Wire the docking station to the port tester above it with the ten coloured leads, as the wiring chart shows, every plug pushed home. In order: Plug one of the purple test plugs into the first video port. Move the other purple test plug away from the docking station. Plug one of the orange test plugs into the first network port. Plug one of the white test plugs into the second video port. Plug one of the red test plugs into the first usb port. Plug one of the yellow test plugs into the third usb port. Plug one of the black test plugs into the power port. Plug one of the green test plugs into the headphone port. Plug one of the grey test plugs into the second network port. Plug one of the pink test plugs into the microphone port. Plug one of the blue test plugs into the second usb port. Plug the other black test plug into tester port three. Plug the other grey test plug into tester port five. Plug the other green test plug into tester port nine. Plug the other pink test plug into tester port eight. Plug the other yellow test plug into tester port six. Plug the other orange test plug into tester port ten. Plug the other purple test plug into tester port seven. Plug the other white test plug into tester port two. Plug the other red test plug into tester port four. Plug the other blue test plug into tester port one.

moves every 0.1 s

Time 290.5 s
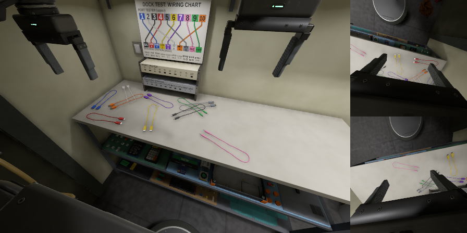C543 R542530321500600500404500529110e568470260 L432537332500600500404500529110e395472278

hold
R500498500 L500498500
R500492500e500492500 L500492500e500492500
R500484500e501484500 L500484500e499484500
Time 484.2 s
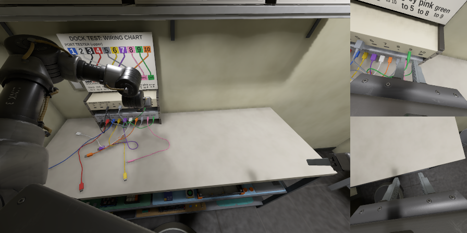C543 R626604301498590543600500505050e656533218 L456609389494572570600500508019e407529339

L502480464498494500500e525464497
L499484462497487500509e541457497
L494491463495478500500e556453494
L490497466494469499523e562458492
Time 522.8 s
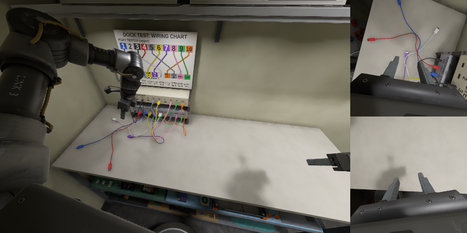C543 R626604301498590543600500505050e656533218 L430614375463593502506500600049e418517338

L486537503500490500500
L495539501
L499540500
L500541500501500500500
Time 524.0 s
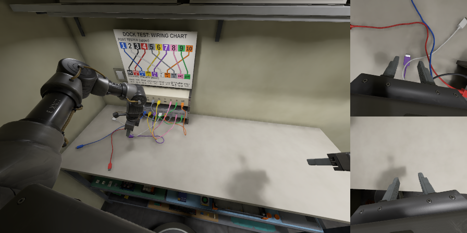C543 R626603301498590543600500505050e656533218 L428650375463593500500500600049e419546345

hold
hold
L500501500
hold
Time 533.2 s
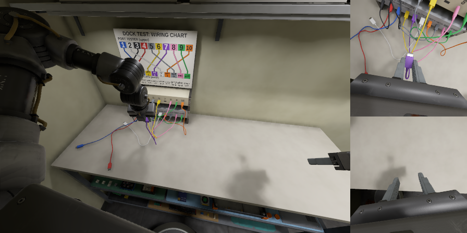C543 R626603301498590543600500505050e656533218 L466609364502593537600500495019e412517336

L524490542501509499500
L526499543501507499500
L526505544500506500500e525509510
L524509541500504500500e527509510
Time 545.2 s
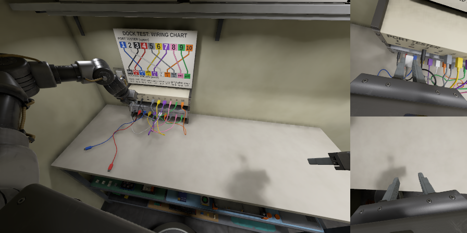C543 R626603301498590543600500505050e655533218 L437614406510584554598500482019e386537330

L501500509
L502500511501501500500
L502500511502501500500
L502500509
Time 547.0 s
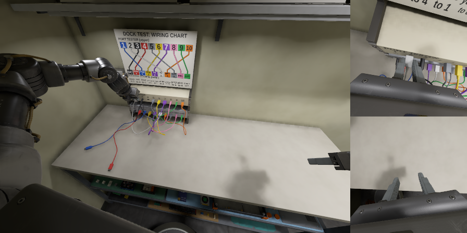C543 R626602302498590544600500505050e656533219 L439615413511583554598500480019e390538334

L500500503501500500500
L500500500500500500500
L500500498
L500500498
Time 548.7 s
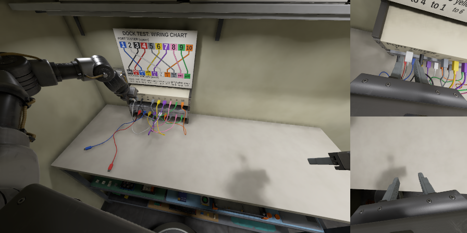C543 R626603301498590543600500505050e655533218 L438611407511583554598500481028e387537330

L495477471e482486484
R500500499 L494477466500497500500e483487484
L492481463500491500500e488488487
L491488464499482500500
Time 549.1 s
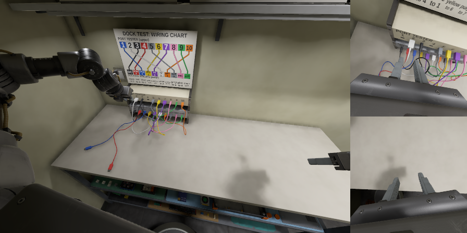C543 R626603301498590543600500505050e656533218 L435602393506583555599500489028e380531324

L490497467499473500500
L490503470499466500506e529477514
L490505471499461501500e545463518
L489504471499458501516e557458518
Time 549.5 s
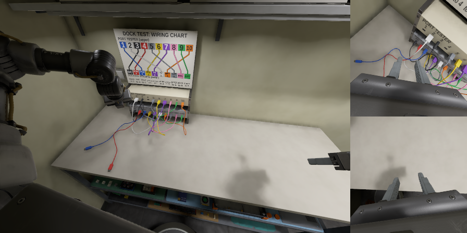C543 R626603301498590543600500505050e656533218 L431603380480584551593499538041e390522328

L489504470500457501500e562460515
L489507469500457501505e557472513
L488513469499457501500e551484512
L488521469499457500500e539500513
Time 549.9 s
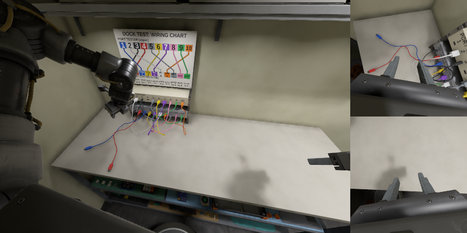C543 R626603301498590543600500505050e655533218 L426607368454583530555499584049e412510334

L489528469499457500500e528515515
L490533468499458500500e523518514
L490534469499458500500e516522513
L491532468500458500500e502525511
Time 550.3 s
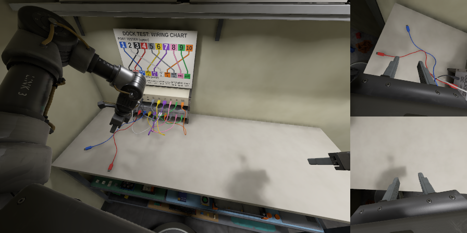C543 R626603301498590543600500505050e655533218 L421621355445584498496500600049e422517339

L492529468500458500500
L492527468500459500500
L492525469500459499500
L493522470500459499500
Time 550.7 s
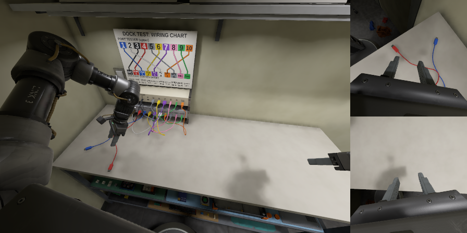C543 R626603301498590543600500505050e656533218 L418632342456584468441499581049e415529341

L493520469500458499500
L494519469500459500500
L494519471500460500500
L495520475500464499500
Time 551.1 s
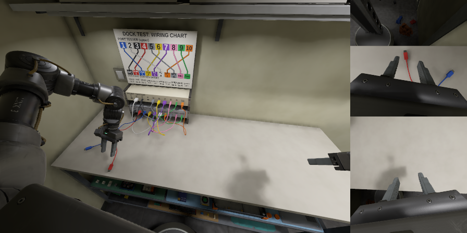C543 R626603301498590543600500505050e656533218 L416640329481584449406499534049e397539336

L496522479500470499500
L497521486500479500500
L498518492500488500500
L500513497500495500500
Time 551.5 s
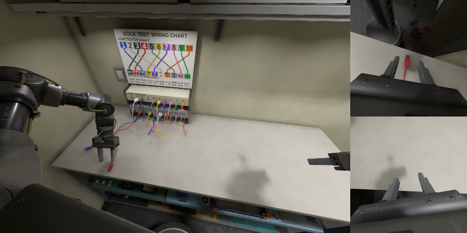C543 R626603301498590543600500505050e656533218 L415648324496584446400500507049e386547331

L501507499e496509499
Le497506499
hold
L499500500
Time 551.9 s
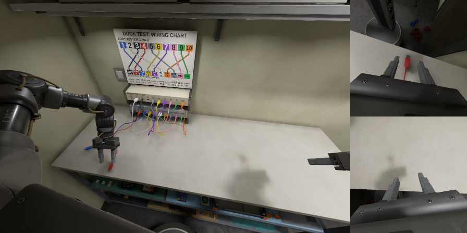C543 R626603301498590543600500505050e656533218 L415649324496584446400500507049e385549330

hold
L500500500
L500500500500500500476
L500504500
L500509500
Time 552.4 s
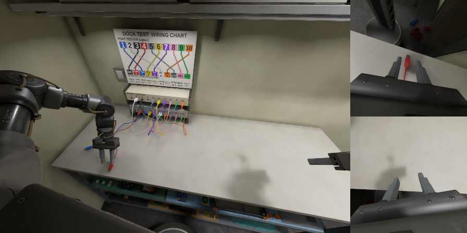C543 R626603301498590543600500505050e655533218 L415650324496584446400500507029e385549331

L499515500500500499500
L499519500
L500518500e501517501
L500514500e500516501
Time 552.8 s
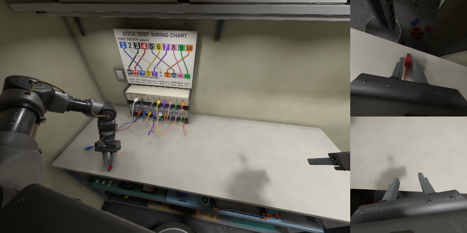C543 R626603301498590543600500505050e656533218 L415657324497584445400500507025e386555331

L499509499
L500506500
hold
hold
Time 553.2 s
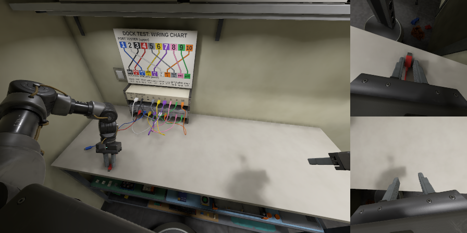C543 R626602301498590543600500505050e656533218 L414659324497584446400500507025e386557331

hold
L500500500500500500475
hold
hold
hold
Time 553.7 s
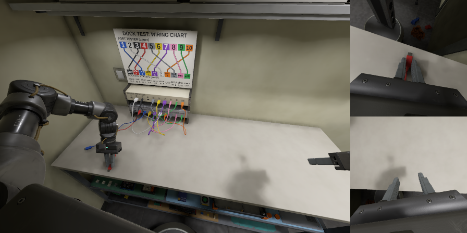C543 R626603301498590543600500505050e656533218 L415659324497584446400500507015e386557331

hold
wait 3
L500496500
L500490500
L500482500
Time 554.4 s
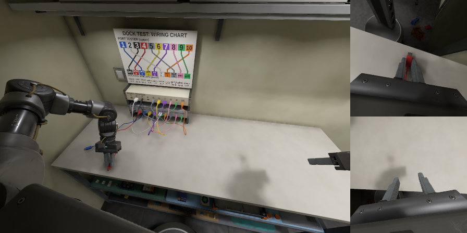C543 R626603301498590543600500505050e656533218 L415657324497584446400501507015e385556331

L500475500
L501469501500503500500
L502467504500507500500
L505471510499515501500
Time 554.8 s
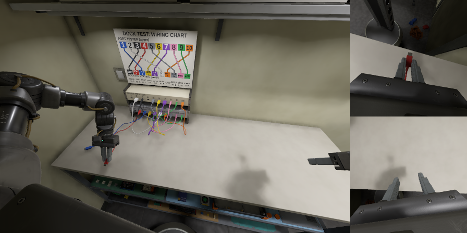C543 R626602301498590543600500505050e656533218 L415644325493584447401501514015e383549330

L509476516499523501500e535476521
L512481522499531500500e549472526
L513483526500536500500e554474524
L514484527500539500500e557473520
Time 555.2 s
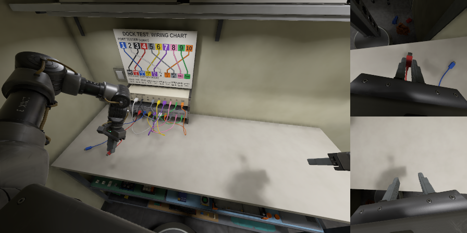C543 R626603301498590543600500505050e655533218 L420637335470584455418501557015e400540338

L513483528501539500500e553473514
L513481528501539500500e545474508
L514478529500539500500
L515474529500539501500
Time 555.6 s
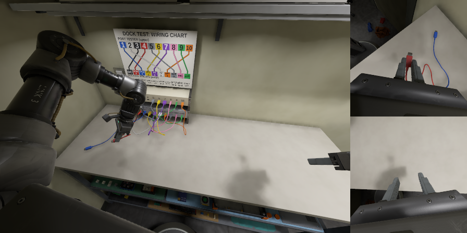C543 R626603301498590543600500505050e656533218 L426628347450584478461501592015e420529342

L515470529500539500500
L515467529501539500500
L515466529501539500500e513467489
L516467528500539500500
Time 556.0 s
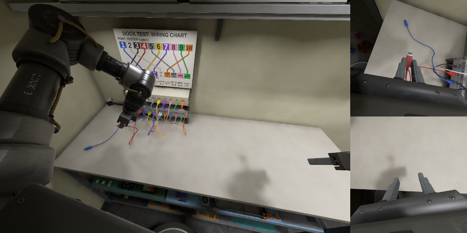C543 R626603301498590543600500505050e655533218 L432614359446584509517500599015e428516339

L516468529500539500500
L517473529500539500500
L517480528500539500500
L517489528501539500500
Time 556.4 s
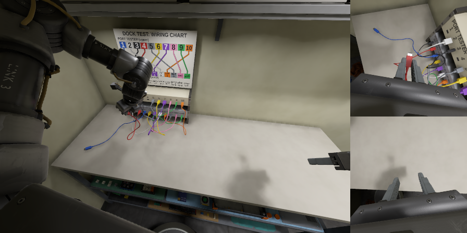C543 R626603301498590543600500505050e655533218 L440604371459584536567501574015e425507335

L517497528501539499500
L518504528500539499500e462517500
L519507527500539500500e453531502
L518510528500538499500e449541501
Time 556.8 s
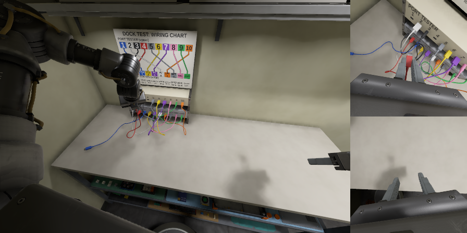C543 R626603301498590543600500505050e655533218 L448605382484584552596501527015e411512334

L517511528500537499500e451546499
L514512529501531499500e464538498
L511513529501523499500e479527499
L509513528501514499500
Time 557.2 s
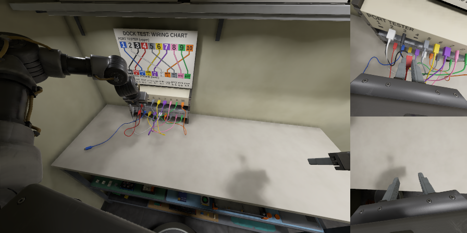C543 R626603301498590543600500505050e656533218 L454610394506584554599501487015e398527334

L508512525500508499500
L505511520
L503508514
L501505508
